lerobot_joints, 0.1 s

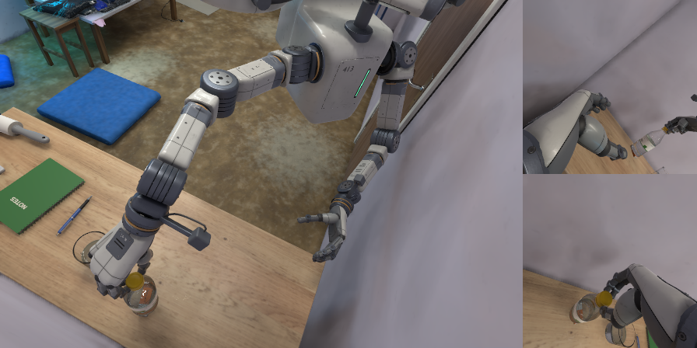R joints 106 68 -105 39 72 -60 34, 461 -668 227, 3 -6 -100, 52 -85 6, 21, tips 14 24 123, 22 62 125, 6 57 125, -10 43 56, -22 41 51. L joints 33 -1 -66 69 73 9 46, 455 -251 131, -1 -100 3, -100 1 -3, 85, tips 15 3 125, 21 -97 125, 4 -97 125, -12 -97 121, -28 -98 106. Torso joints 586. Camera 649 -569 792, -50 32 -80, 34 93 15
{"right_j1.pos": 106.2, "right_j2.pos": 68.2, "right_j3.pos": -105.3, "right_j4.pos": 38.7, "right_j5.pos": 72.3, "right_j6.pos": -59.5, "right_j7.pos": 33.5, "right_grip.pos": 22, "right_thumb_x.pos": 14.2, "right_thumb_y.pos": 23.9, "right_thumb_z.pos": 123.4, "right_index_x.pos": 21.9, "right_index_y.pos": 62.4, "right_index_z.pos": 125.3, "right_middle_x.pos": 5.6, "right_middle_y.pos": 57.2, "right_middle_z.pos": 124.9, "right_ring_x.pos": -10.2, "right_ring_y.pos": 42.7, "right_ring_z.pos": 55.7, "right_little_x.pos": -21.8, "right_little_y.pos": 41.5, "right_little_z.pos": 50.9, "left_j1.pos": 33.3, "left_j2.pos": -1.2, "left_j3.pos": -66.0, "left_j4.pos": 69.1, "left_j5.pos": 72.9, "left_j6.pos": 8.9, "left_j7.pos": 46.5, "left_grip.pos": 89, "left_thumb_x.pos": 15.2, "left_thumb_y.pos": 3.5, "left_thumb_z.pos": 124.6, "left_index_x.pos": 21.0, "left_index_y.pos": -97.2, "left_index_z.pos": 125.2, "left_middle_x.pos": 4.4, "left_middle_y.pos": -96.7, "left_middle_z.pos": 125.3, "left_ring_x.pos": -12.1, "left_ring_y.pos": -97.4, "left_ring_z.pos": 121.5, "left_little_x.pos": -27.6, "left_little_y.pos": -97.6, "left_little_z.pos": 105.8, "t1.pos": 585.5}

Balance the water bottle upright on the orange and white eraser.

{"right_j1.pos": 106.0, "right_j2.pos": 68.2, "right_j3.pos": -105.2, "right_j4.pos": 38.3, "right_j5.pos": 72.7, "right_j6.pos": -59.4, "right_j7.pos": 33.2, "right_grip.pos": 6, "right_thumb_x.pos": 16.7, "right_thumb_y.pos": 53.7, "right_thumb_z.pos": 112.6, "right_index_x.pos": 20.1, "right_index_y.pos": 39.3, "right_index_z.pos": 115.5, "right_middle_x.pos": 5.7, "right_middle_y.pos": 49.2, "right_middle_z.pos": 122.0, "right_ring_x.pos": -10.4, "right_ring_y.pos": 42.9, "right_ring_z.pos": 55.2, "right_little_x.pos": -21.1, "right_little_y.pos": 40.6, "right_little_z.pos": 51.7, "left_j1.pos": 33.3, "left_j2.pos": -1.2, "left_j3.pos": -66.0, "left_j4.pos": 69.0, "left_j5.pos": 72.9, "left_j6.pos": 8.9, "left_j7.pos": 46.5, "left_grip.pos": 89, "left_thumb_x.pos": 15.1, "left_thumb_y.pos": 3.8, "left_thumb_z.pos": 124.6, "left_index_x.pos": 20.4, "left_index_y.pos": -97.1, "left_index_z.pos": 125.0, "left_middle_x.pos": 4.4, "left_middle_y.pos": -96.7, "left_middle_z.pos": 125.3, "left_ring_x.pos": -12.1, "left_ring_y.pos": -96.8, "left_ring_z.pos": 121.8, "left_little_x.pos": -27.5, "left_little_y.pos": -97.6, "left_little_z.pos": 106.0, "t1.pos": 585.4}
